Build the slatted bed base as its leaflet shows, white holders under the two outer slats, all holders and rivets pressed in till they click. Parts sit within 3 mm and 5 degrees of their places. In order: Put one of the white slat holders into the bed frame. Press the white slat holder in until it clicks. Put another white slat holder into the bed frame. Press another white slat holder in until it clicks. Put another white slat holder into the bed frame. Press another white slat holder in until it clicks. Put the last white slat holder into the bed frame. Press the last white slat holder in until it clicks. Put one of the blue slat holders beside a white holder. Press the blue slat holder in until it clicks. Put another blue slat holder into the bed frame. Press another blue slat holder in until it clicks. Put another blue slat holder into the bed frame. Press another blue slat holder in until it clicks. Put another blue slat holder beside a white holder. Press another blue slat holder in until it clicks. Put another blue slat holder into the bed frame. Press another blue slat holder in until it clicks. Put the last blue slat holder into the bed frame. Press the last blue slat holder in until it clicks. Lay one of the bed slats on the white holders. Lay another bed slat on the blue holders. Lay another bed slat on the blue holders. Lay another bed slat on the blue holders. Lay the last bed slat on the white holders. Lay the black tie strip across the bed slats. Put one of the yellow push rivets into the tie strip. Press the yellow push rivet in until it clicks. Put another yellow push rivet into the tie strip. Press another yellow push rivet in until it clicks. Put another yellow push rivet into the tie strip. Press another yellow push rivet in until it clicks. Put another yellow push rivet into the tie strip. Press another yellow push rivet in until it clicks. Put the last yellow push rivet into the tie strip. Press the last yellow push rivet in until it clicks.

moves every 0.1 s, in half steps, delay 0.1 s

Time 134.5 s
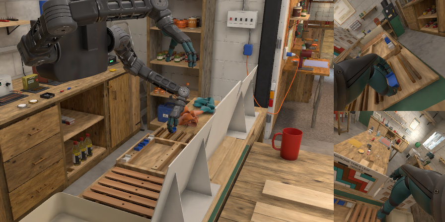C521 R512570565500600501581500441096t515488623i521606624m504606625r487607622e410530540 L512704711496600492541509591045t515484625i524424626m506424626r490460566e450620756

Lt501492498i499503499m500503499r500500499
Lt501484497i499506499m500506498r500500497
Lt502478496i499509498m500509497
Li499510498r500500497
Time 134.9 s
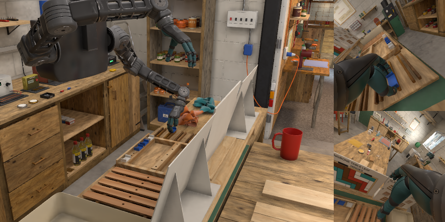C521 R512570565500600501581500441096t515488623i521606624m504606625r487607622e410530540 L512704711496600492541509591043t515483624i524425625m506425625r490460564e450620756

Lt501479496i499511498m500510497r500500497
hold
Lr500500497
L500498500
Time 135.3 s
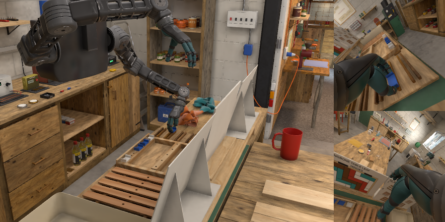C521 R512570565500600501581500441096t515488623i521606624m504606625r487607622e410530540 L512704711496600492541509591042t515482624i524425625m507425625r490460561e450620756

L500482500r500499497
L500462500
L500446500
L497440496r500499498
